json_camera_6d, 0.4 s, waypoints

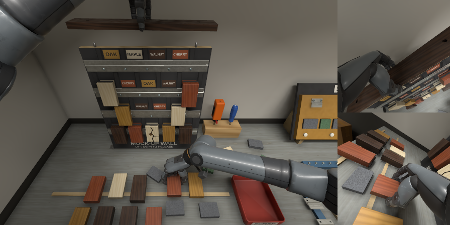R 21 286 669, -1 85 53, -99 -8 12, 32, tips 16 12 123, 26 78 125, 6 44 64, -13 42 56. L -73 -263 465, 0 77 64, 0 64 -77, 52, tips 17 -11 123, 27 -80 125, 6 -80 125, -16 -80 121. Base. Head 0 40. Camera 677, 0 -77 -64
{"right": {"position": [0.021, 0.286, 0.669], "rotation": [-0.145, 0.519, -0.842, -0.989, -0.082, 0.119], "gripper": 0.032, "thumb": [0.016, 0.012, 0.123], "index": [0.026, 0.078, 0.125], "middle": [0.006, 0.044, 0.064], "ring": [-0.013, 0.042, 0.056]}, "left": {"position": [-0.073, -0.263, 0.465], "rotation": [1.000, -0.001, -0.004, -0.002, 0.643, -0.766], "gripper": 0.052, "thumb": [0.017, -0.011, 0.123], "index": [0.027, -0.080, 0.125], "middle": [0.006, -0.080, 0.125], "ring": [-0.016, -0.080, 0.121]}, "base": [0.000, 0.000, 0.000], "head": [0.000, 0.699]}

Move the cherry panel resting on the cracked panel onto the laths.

{"right": {"position": [0.022, 0.289, 0.670], "rotation": [-0.145, 0.532, -0.834, -0.989, -0.083, 0.119], "gripper": 0.033, "thumb": [0.016, 0.011, 0.123], "index": [0.026, 0.079, 0.125], "middle": [0.006, 0.044, 0.063], "ring": [-0.013, 0.042, 0.056]}, "left": {"position": [-0.074, -0.263, 0.465], "rotation": [1.000, -0.001, -0.004, -0.002, 0.643, -0.766], "gripper": 0.038, "thumb": [0.020, -0.038, 0.118], "index": [0.028, -0.065, 0.123], "middle": [0.005, -0.070, 0.122], "ring": [-0.019, -0.076, 0.120]}, "base": [0.001, 0.000, 0.001], "head": [-0.001, 0.698]}
